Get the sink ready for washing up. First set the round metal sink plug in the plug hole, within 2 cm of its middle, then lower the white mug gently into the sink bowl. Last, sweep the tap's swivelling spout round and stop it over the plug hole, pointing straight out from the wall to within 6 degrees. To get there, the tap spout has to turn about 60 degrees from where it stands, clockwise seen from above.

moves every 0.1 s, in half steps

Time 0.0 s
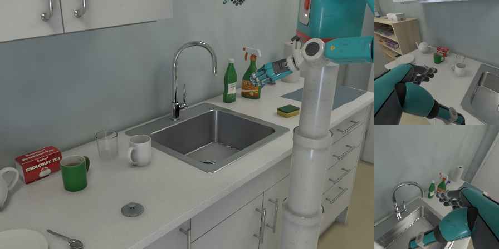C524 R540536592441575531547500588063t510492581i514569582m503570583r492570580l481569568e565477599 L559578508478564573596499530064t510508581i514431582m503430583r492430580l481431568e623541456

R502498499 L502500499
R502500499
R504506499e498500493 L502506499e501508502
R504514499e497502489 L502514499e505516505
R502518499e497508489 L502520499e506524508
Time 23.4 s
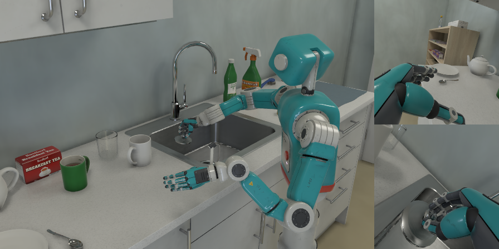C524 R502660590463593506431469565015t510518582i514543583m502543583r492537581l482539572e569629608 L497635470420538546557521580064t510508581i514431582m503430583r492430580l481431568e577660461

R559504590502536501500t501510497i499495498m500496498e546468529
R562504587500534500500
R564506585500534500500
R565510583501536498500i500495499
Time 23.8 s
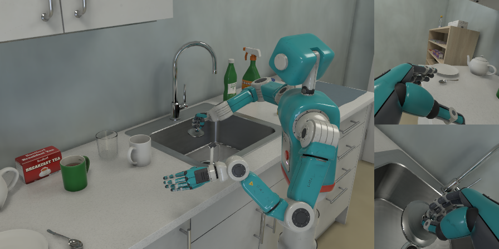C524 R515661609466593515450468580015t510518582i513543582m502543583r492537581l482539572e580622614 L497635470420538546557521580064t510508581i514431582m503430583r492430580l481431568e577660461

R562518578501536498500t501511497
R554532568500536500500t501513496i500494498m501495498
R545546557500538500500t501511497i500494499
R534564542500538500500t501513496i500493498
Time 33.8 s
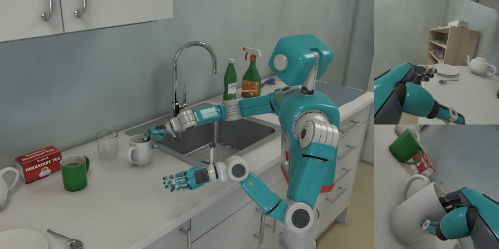C524 R471657559456590500410456501015t510518582i514543583m503542583r492541581l482544572e549633587 L497636470420538546557521580064t510508581i514431582m503430583r492430580l481431568e577660461

Rt500504500i500496500m500496500r500494500l500501500
Ri500496500m500495500r500494500
Rt499504500i500496500m500495500r500494499
Rt499504500i500496500m500495500
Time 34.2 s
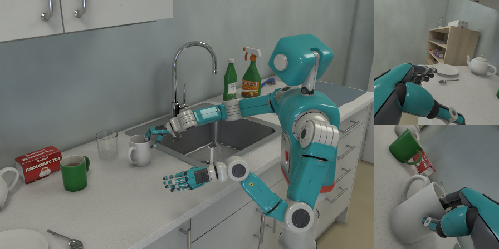C524 R471657559456590500410456501006t510522582i514539583m503536583r492535581l482545572e549633587 L497636470420538546557521580064t510508581i514431582m503430583r492430580l481431568e577660461

Rt500504500m500495500r500499499
Rt501507498i500497499m500499499r500498499
Rt502518492i500491496m500497498r501497499l500499500
Rt504528484i499485493m500495496r501496498
Rt503528483i499485492m500493496r501494498l500498500
R504488499i498484492m501492496r501494497
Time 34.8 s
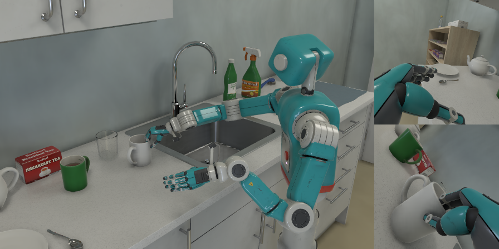C524 R471657559456590500410456501000t512525581i515537582m502534582r492535581l482545572e549633587 L497636470420538546557521580064t510508581i514431582m503430583r492430580l481431568e577660461

R504470499l500498500
R504458499l500498500
R504454501l500498500
R504464499
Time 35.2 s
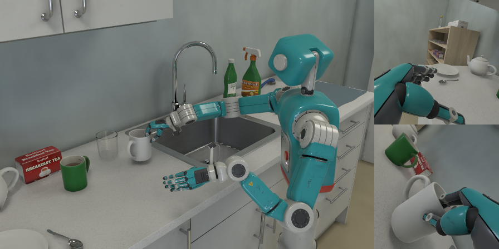C524 R471650559457590500410457501000t513525581i515536582m505533582r492534580l482543572e548630588 L497636470420538546557521580064t510508581i514431582m503430583r492430580l481431568e577660461

R504480499
Rt500527484r500496498l501498500
hold
hold
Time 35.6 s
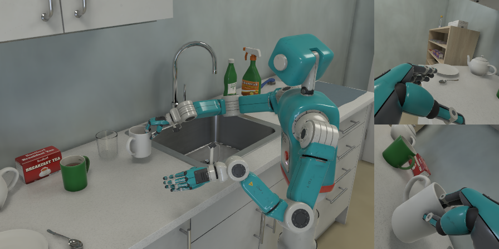C524 R471648559456590500410456501000t513525582i515536582m505533582r492533580l482542572e548629588 L497636470420538546557521580064t510508581i514431582m503430583r492430580l481431568e577660461

R516494525500506500500
R530492551500516500500
R544490576500524500500
R553490589500528500500
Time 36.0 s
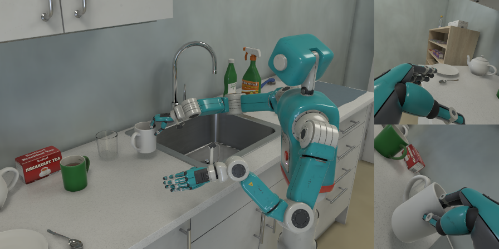C524 R476647568457590504410457510000t513525582i515536582m505533582r492533580l482541572e553629595 L497636470420538546557521580064t510508581i514431582m503430583r492430580l481431568e578660461

R560492593500530500500t499527483l501499499
R562494593498532499500e553486551
R565498590498530499500e556480548
R570502587501526498500l501501500
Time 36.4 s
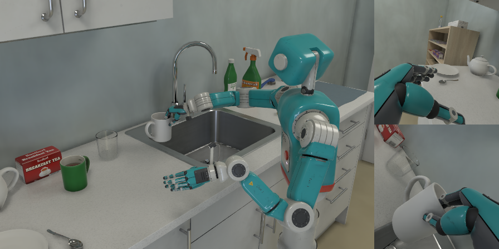C524 R488647588460591512414458530000t513525582i515536582m505533582r492533580l483541572e565626607 L497635470420538546557521580064t510508581i514431582m503430583r492430580l481431568e578660461

R576512580501526498500
R577524570500526500500
R566548557500524500500t499527483l499500500
R549572542501518498500
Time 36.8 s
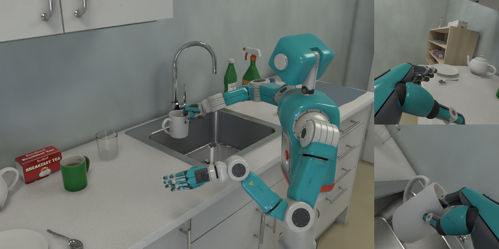C524 R503653603463591519421459545000t512525581i515536582m505533582r492533580l482542572e578622614 L498635470420538546557521580064t510508581i514431582m503430583r492430580l481431568e578660461

R531588525
R517594513
R509596504t498527483l501499500
R506596500
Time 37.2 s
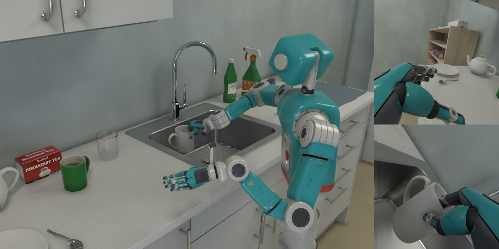C524 R507673608465591521422459548000t512525581i515536582m505533582r492533580l482542572e579627613 L497636470420538546557521580064t510508581i514431582m503430583r492430580l481431568e577660461

R505594497
R503588497e478550474
R503572497l502499500e480542474
R503554497e483534477
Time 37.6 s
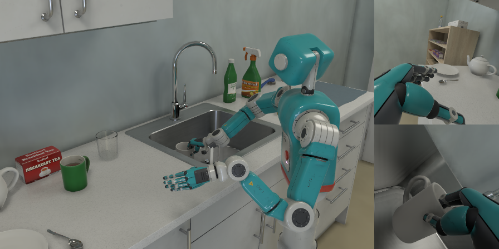C524 R507692607465591521422459548000t512525581i515536582m505533582r492533580l483542572e576637608 L497635470420538546557521580064t510508581i514431582m503430583r492430580l481431568e577660461

R504536499
R502522499r501495498l499499500
R502514499
R502512499
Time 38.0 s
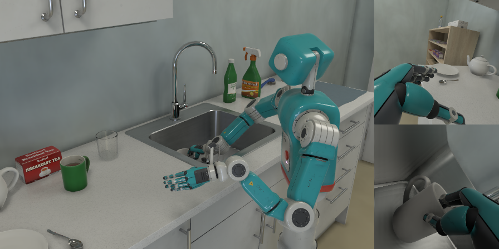C524 R507698607465591520422459548000t512525581i515536582m505533582r492533580l482541572e575641605 L497635470420538546557521580064t510508581i514431582m503430583r492430580l481431568e577660461

R502506499m498493496l501498499
hold
hold
hold
Rt498521489i498488494m498495497r501496498l501500500
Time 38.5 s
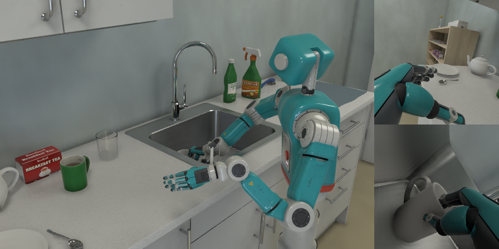C524 R508699607465591521422459548000t512525581i515536582m505533582r492533580l483541572e574642605 L497636470420538546557521580064t510508581i514431582m503430583r492430580l481431568e577660461

Rt498508497i499496498m499498499r500499500
Rt500499500i499501500m501501500r500501500l500501500
R501496498t500498500i499504500m502503500r500503500l499503500
R501494498t500496500i500505500m502505500r500503499l500504500
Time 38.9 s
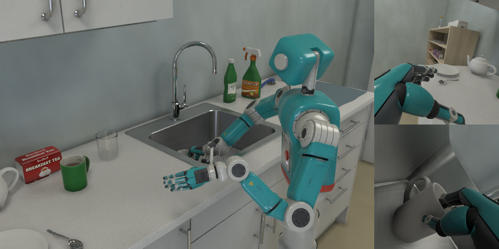C524 R507699607465591521422459548004t512522582i515538582m505534582r492534580l482542572e574642605 L497636470420538546557521580064t510508581i514431582m503430583r492430580l481431568e577660461

R502490499t499484500i501517500m502516501r500518500l499513501
R504474499t498478499i500522500m501521501r500521500l499516500
R502454499500502500500t498485500i499516500m499515501l500513500
R502428499497506505500i499506500m497511500r500511500
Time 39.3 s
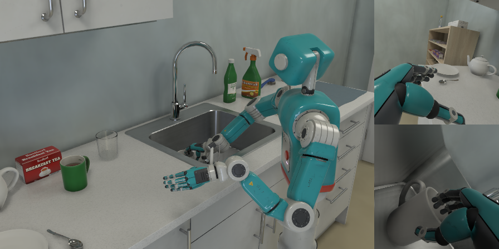C524 R507694607465591521422459548042t511504582i516558583m506553583r492554580l481558572e575639607 L497636470420538546557521580064t510508581i514431582m503430583r492430580l481431568e577660461

R502408499492510508500t499500500i498500500
R504396499488518513500i499499500m498503499r500502500
R506390502485524519500
R510390509482526522500
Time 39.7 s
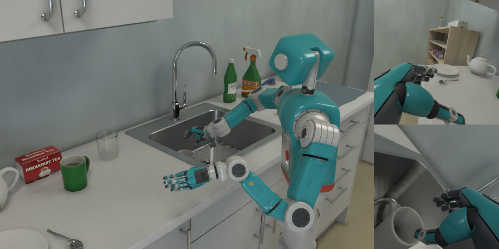C524 R508674608459589518433457560044t510504582i514558583m503557583r492558580l482559572e579629612 L497636470420538546557521580064t510508581i514431582m503430583r492430580l481431568e577660461

R514392516482524522500
R523402529482524522500
R530414541482526522500
R536424551482526522500
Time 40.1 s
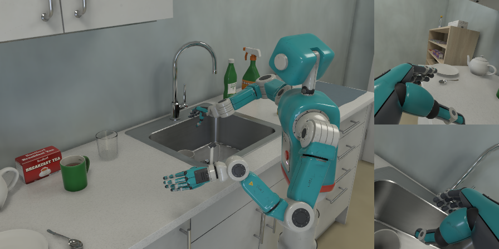C524 R511653614448584515453457577044t510504582i514558583m503557582r492558580l482559572e586618616 L497636470420538546557521580064t510508581i514431582m503430583r492430580l481431568e577660461

R542432559482526520500
R548436569482526520500e556444498
R551438573482526522500e562448494
R554438576482526522500e557456488
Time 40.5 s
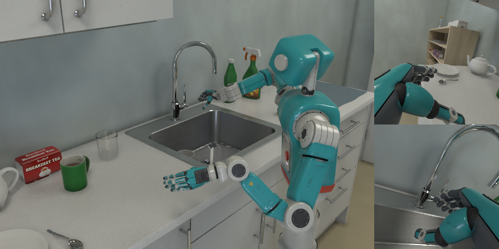C524 R520639628438577514475463589044t510504582i514558583m503557582r492558580l482559572e598605616 L497636470420538546557521580064t510508581i514431582m503430583r492430580l481431568e577660461

R554438578482526520500
R554440576482526520500
R554440576482526522500
R554440578482526522500
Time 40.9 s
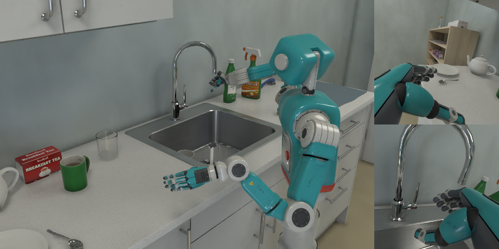C524 R531626644430569517497474596044t510504582i514558583m503557582r492558580l482559572e608598612 L497635470420538546557521580064t510508581i514431582m503430583r492430580l481431568e577660461

R553442580482526520500
R551446582482526520500
R548450583482526520500
R543456582482524520500
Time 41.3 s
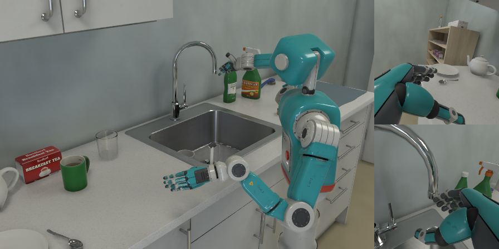C524 R541615662424561522519488598044t510504582i514558583m503557582r492558580l482559572e611595610 L497635470420538546557521580064t510508581i514431582m503430583r492430580l481431568e577660461

R536464574485522519500
R528474559490516514500
R522482543494512509500
R513490520497506505500
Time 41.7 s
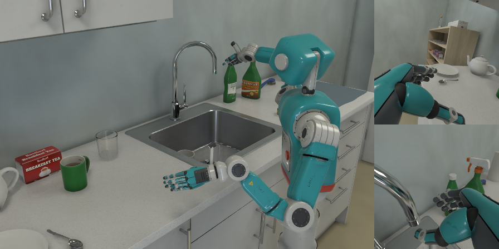C524 R547609676421555526531499595044t510504582i514558583m503557582r492558580l482559572e607596611 L497635470420538546557521580064t510508581i514431582m503430583r492430580l481431568e577660461

hold
hold
R502498499
hold
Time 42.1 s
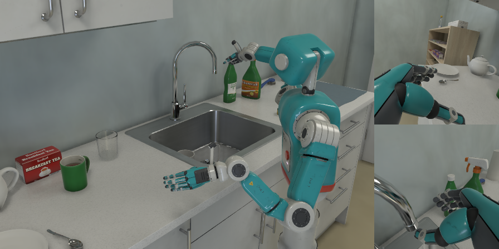C524 R547609677420554527532500595044t510504582i514558583m503557582r492558580l482559572e607596612 L497636470420538546557521580064t510508581i514431582m503430583r492430580l481431568e577660461

hold
R485508502
R469518506
R458526510
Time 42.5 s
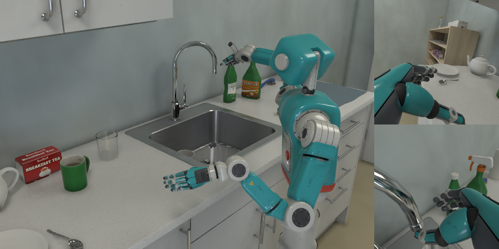C524 R543612678420554527532500595044t510504582i514558583m503557582r492558580l482559572e604598613 L497635470420538546557521580064t510508581i514431582m503430583r492430580l481431568e577660461

R458528510
R463524509
R471520507500502500500
R485512502
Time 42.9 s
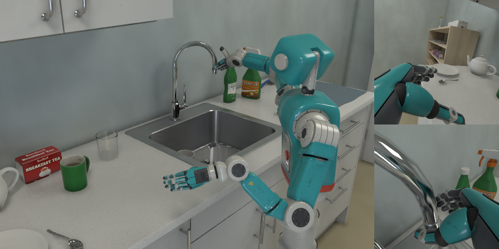C524 R535617680421555527532500595044t510504582i514558583m503557582r492558580l482559572e595603615 L497636470420538546557521580064t510508581i514431582m503430583r492430580l481431568e577660461

R498504499500500500500
hold
hold
R503498497
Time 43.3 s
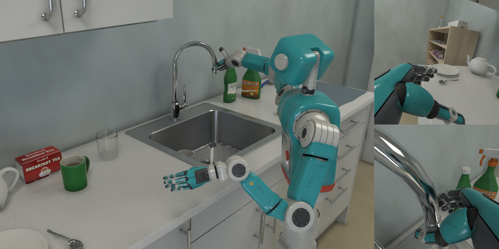C524 R535617681421554527532500595044t510504582i514558583m503557582r492558580l482559572e594604616 L498635470420538546557521580064t510508581i514431582m503430583r492430580l481431568e577660461

hold
hold
R503498495t500506500i500495500m499495500r500495500l500496500
R506498491l500496500
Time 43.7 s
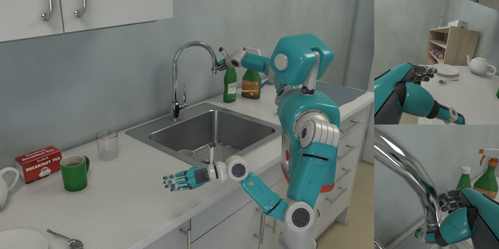C524 R535617680421555527532500595039t510506582i514556583m503555582r492556580l482556573e594604616 L497635470420538546557521580064t510508581i514431582m503430583r492430580l481431568e577660461

Ri500495500r500495500l500497500
R504498493t500505500i500495500m500495500r500495500l499500499
R503498495t500504500i500495500m500495500r500495500l499501499
R504498493t500504500i500495500r500495500l499503499
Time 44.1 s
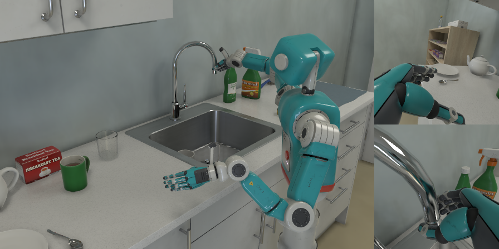C524 R535617680421555527532500595028t510512582i514550583m502550583r492550580l482552574e595603615 L497635470420538546557521580064t510508581i514431582m503430583r492430580l481431568e577660461

Rt500504500i500501500m500501500r500495500l499507498
R504498491500498500500t500504500i500501500r500495500
R506498479t500504500i500502500r500495500
R508498461t500504500r500495500
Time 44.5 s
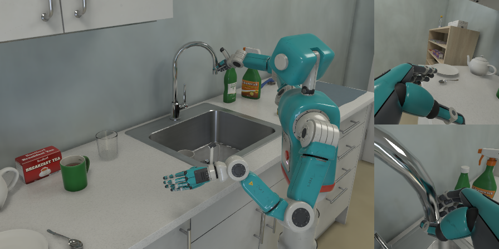C524 R536617677421555526532500595025t510516582i514552583m502552583r491546581l482557573e597602615 L497635470420538546557521580064t510508581i514431582m503430583r492430580l481431568e577660461

R507498442t500504500r500499500
R507498427t500504500
R499498419t500503500
R493498417t500503500
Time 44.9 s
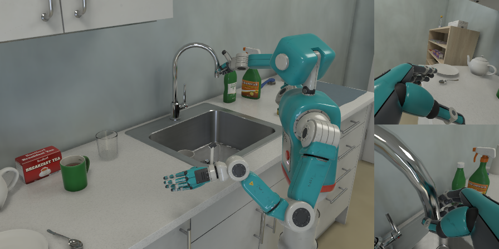C524 R536617662421555527532500595022t510520582i514552583m502552583r491547581l482558572e605596612 L498636470420538546557521580064t510508581i514431582m503430583r492430580l481431568e577660461

R487498418t500504500e510486492
R480498420e499492498
R473500422t500504499i500497500m500499500r501499499e487498503
R468500425t501509496i500494499m500497499r501498499l500501500
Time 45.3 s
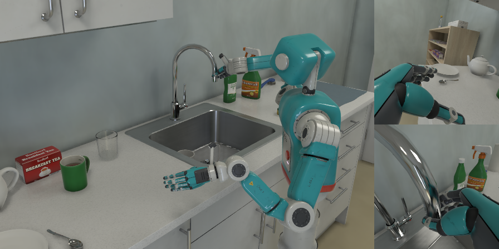C524 R532617646421555527532500595020t510521582i514551583m502552583r491548580l481558572e606594611 L497635470420538546557521580064t510508581i514431582m503430583r492430580l481431568e577660462

R462498432t501514494i500492499m500496499r501497499
R461498438t501513495r500497500
R467498452t500508497i500497500r500498500
R478498465499500502500r501497499
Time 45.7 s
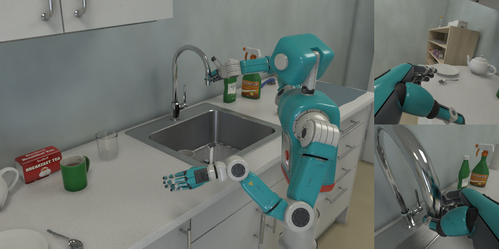C524 R524617635421555527532500595017t511523582i514548583m502551582r491549581l481559572e599598614 L497636470420539546557521580064t510508581i514431582m503430583r492430580l481431568e577660462

R491496481t499507498r501496499
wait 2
Rt499508497m501498500r500497500
hold
Rt499504499i500499500m500499500r500498500
R505496495t500499500i500499500m499500500r501500500
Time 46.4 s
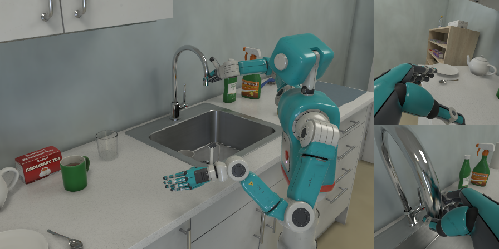C524 R523617634421555527532500595017t511523582i514549583m503551582r491549580l481559572e597600614 L497636470420538546557521580064t510508581i514431582m503430583r492430580l481431568e577660461

Rt500497500i500502500m499502500r500502500l500502499
R505496495t500496500i500504500m500504500r500504500l500504498
Rt500485500i500511500m500510500r500510500l500508496
R507498498t499481500i500516499m500512500r500512500
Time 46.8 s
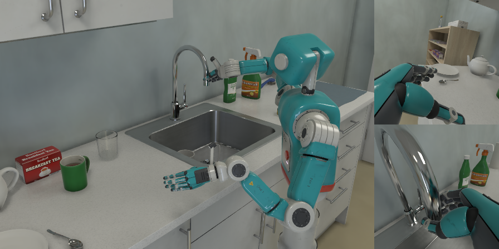C524 R523616634420555526532500595027t511517582i514553583m502556583r491554581l482561571e597600614 L498635470420538546557521580064t510508581i514431582m503430583r492430580l481431568e577660461

R513494497i500510499m500507500r500508500l500505498
R525484492i500502500m501500500l500502499
R539474485m501498500l500498501
R551464480l500497501
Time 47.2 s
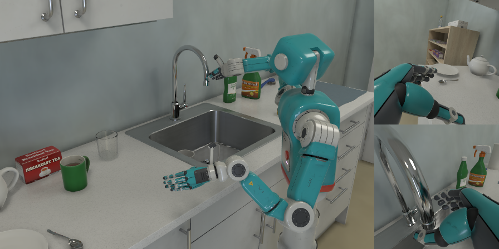C524 R527614632420555526532500595050t510502582i514562583m503561583r491562581l482565570e602596613 L497636470420538546557521580064t510508581i514431582m503430583r492430580l481431568e577660462

R557462480
R559462480
R552466483
R539472485
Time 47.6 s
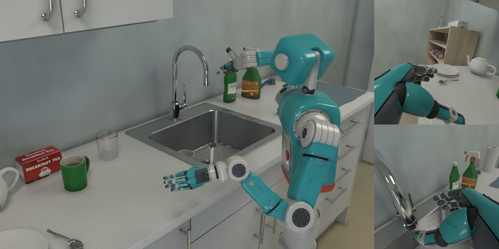C524 R539606629420554527532500595050t510501582i514561583m503561583r491562581l482562570e613592608 L498635470420538546557521580064t510508581i514431582m503430583r492430580l481431568e577660462

R525482490
hold
hold
hold
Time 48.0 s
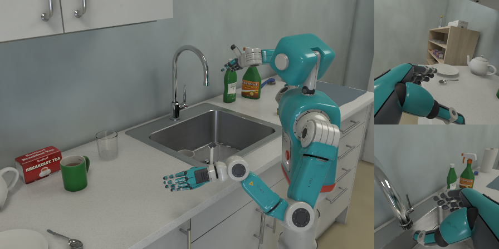C524 R542604628420555526532500595050t510501582i514561583m503561583r491562581l482562570e616591607 L497636470420538546557521580064t510508581i514431582m503430583r492430580l481431568e577660462

hold
hold
R503498497
hold
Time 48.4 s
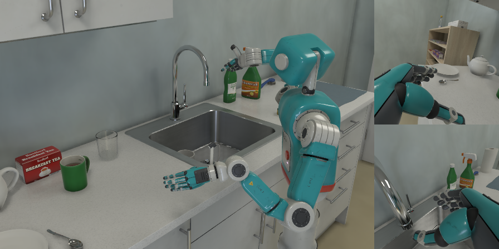C524 R542604628420555526532500595050t510501582i514561583m503561583r491562581l482562570e616591607 L497635470420538546557521580064t510508581i514431582m503430583r492430580l481431568e577660462

hold
hold
hold
hold
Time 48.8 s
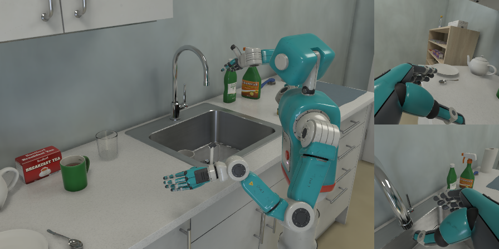C524 R542604627420555526532500595050t510501582i514561583m503561583r491562581l482562570e616591607 L497636470420538546557521580064t510508581i514431582m503430583r492430580l481431568e577660462

done
